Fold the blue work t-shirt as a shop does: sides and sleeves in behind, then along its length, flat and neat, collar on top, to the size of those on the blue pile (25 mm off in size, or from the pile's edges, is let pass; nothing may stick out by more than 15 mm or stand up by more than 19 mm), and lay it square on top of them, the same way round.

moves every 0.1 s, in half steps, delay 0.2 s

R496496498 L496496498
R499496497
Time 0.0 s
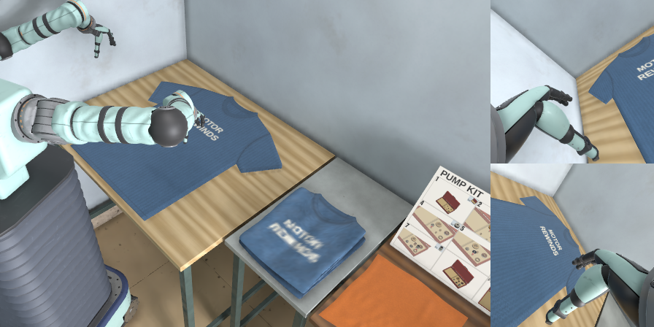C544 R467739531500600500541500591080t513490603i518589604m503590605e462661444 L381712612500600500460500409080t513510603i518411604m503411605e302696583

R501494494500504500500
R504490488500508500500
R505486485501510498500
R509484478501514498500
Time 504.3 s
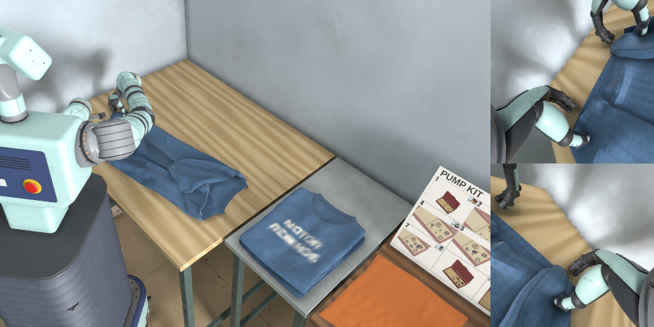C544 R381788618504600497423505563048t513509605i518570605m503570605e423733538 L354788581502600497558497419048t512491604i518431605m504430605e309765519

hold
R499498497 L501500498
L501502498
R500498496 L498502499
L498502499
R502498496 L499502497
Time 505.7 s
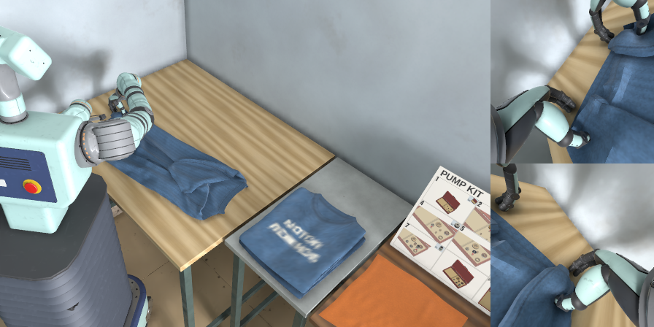C544 R381789617504600497423505563045t513511604i518568605m503568605e423733538 L354790581502600497558496419045t512490604i518432605m504432605e309765519

R505498494t500508499i500495499m500497499 L503502495t501491500i500505500m500503500
R504498495t500503500i500495500m500495500 L504502493t501485498i500509499m500505499
R503496495t500504500i500497500m500498500 L502502492t502485498i500510499m500505499
R503496495t500500501m500499500 L501502494t502481496i500511498m500507499
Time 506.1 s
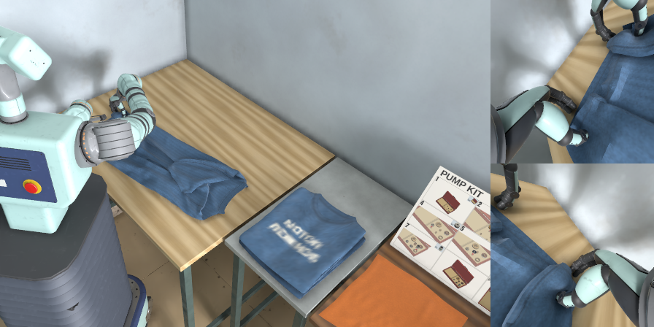C544 R382789616504600497423505563037t513516604i518565605m503566605e424734537 L354790580502600497558496419039t512486604i518435605m504433605e309766519

R504498495t500503500i500496500m500495500 L503502495t502484496i500510498m500507499
R504500495t500503500 L503500495t501487497i500509498m500507499
R504500493t500505500i500496500 L501500494t501491498i500507498m500506499
R504500493i500496500m500495500 L503500495t500493499i500506499m500506500
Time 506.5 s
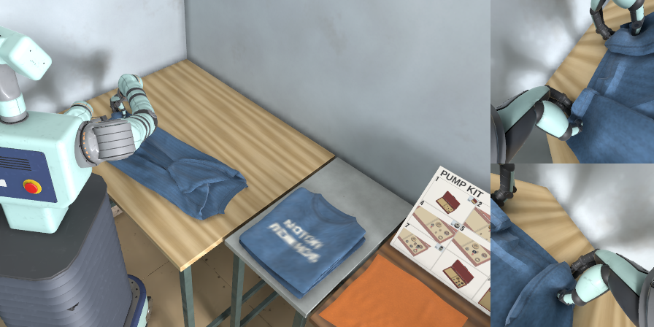C544 R383789616504600497423505563029t513519604i518560605m503561605e426736537 L355791579502600497558496419008t514467600i518448603m504442604e310766518

R505500494t500504500i500496500m500495500 L504500493i499506499m500505500
R505500494t500504500i500496500m500495500 L504502493t500494498i499507498
R504500493i500495500m500495500 L503502495t500492497i499509497m500505499
R503502495t500503500i500495500m500495500 L503502495
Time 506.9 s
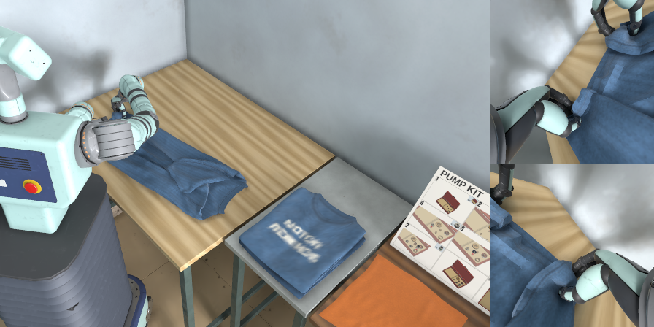C544 R384790615504600497423505563019t513524604i518556605m503556605e427737536 L356791578502600498558497419003t514464601i517449604m504447604e310766517

R504502495t500503500i500495500m500495500 L504502493
R505500494t500503500i500495500m500495500 L504502493t501492497i500510497m500504499
R505502494t500503500i500494500m500494500 L504502493t501491497
R505502494t500503501i500494500m500494500 L504502493
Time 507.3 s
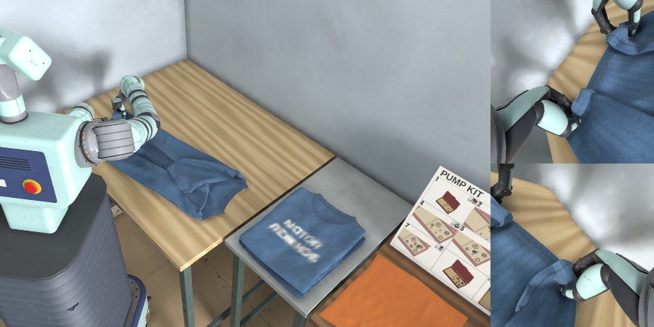C544 R384790614504600497423505563011t513528604i518552606m503551606e428737535 L356791577502600498558497419002t514464601i517449604m504449604e311767517

R505502494t500503500i500493499m500493499 L504502493i500511497m500504499
Rt500504500i500492499m500493499
Rt500505500i500492499m500492499 Lt501490496m500505498
R501502498t500501500m500497499 Li499512496
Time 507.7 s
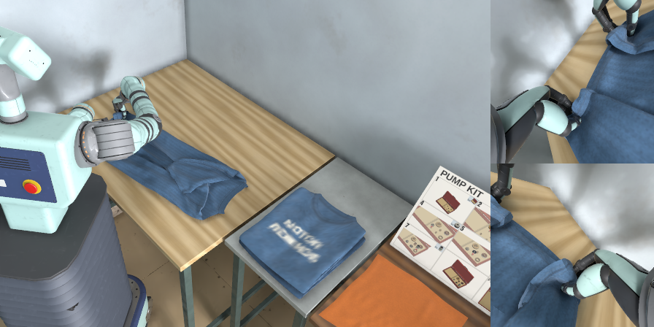C544 R385790614504600497423505563004t513530605i518548606m503547606e430738535 L357791576502600498558497419002t514464601i518449604m503449604e311767516

Rt501510497i499491497m501494497
Rt502520493i498485494m501490495
Rt502526490i498483493m501489495 Lt501489496
Ri498484493
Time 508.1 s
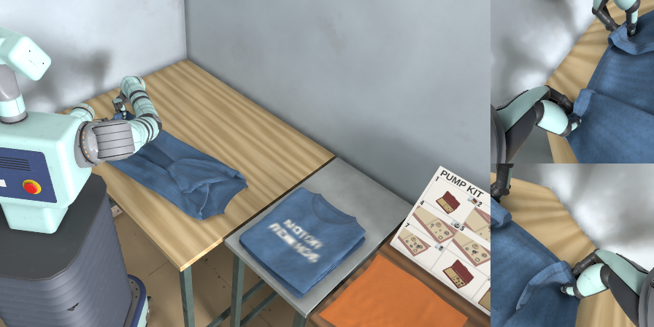C544 R385789614504600497423505563002t513529605i518544606m503544606e430738535 L357791576502600498558497419002t514464601i517450604m503450604e312767516

Lm501505498
Rm501490495
Lt501489495i500513496
hold
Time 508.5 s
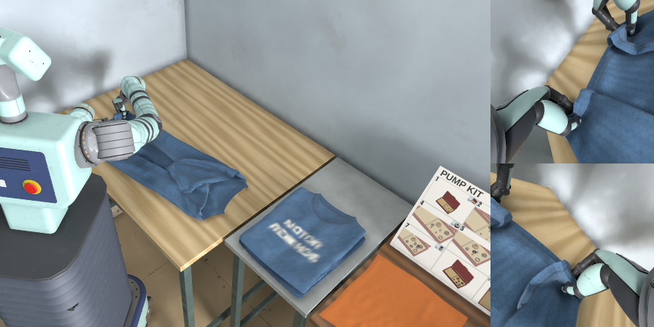C544 R385789613504600497423505563001t512530605i517545606m503543607e430738535 L357791576502600498558497419002t514464602i517449605m503450604e312767516

Ri499482492 Lt501488495
Lm500506498
hold
R501500498 L501500498i499513495
R501496498501500503500 L501496498502500501500
R500488500504500506500 L500488500505500504500t501487495
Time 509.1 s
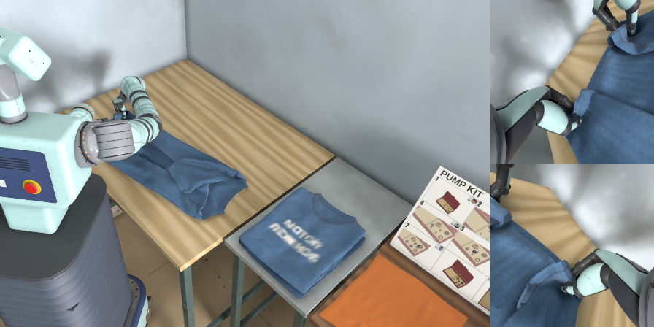C544 R385789613504600497423505563001t513530605i519544606m501543607e430738535 L357790576502600498558497419001t514464602i518450605m504451605e312767516

R498480499505500507500 L497478501506500505500
R498474499507500508500 L497472501508500506500
R497470501508500511500 L497470501508500506500
R496472500508500511500 L497472501508500506500
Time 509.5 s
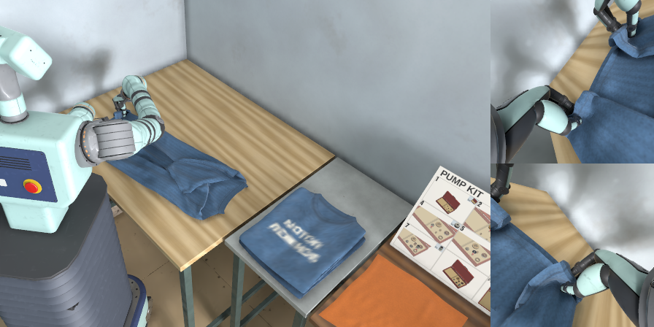C544 R385786614499600501423499563001t513530605i519544606m501543607e433739533 L357787577498600502558503419001t514464602i517450605m504451605e313767515

R497478501505500507500 L497476501508500506500i500514495
R500484500505500504500 L498482499t501487494
R498488499503500504500 L498488499504500502500m500506497
R499492497501500503500
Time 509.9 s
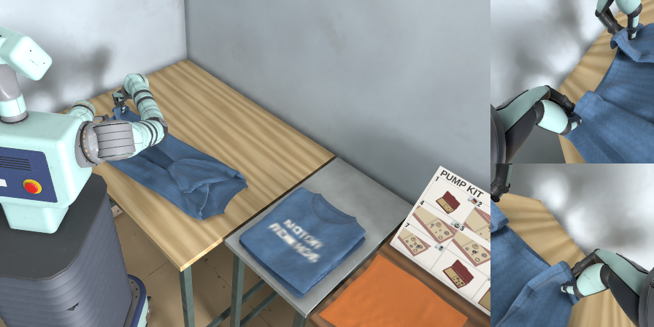C544 R385781615493600505423491563001t513530605i519544606m501543607e435740532 L356782577494600507558509419001t514464602i518450605m504451605e314767515

Lt500486494
hold
hold
hold
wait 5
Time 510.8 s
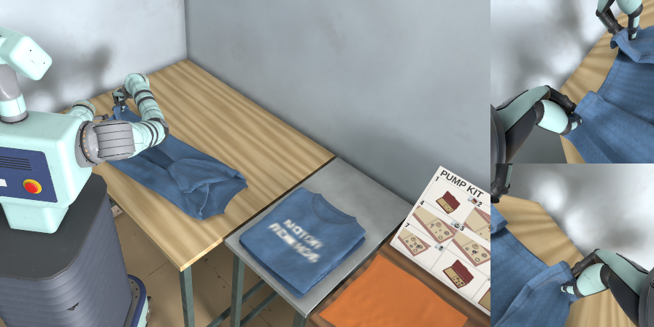C544 R385781615492600506423490563001t513530605i519544606m501543607e435740532 L356781578494599508558510419001t515464602i519450605m503451605e314767515

R498494499502500501500 L500492500502500501500
R498488499505500504500 L500488500505500504500
R499480497507502508500 L499480497508502506500
R501474498509502509500 L499474497512502508500
R501468498512502512500 L498468499515502510500
R501464498513502515500 L498464499517502511500e495494515
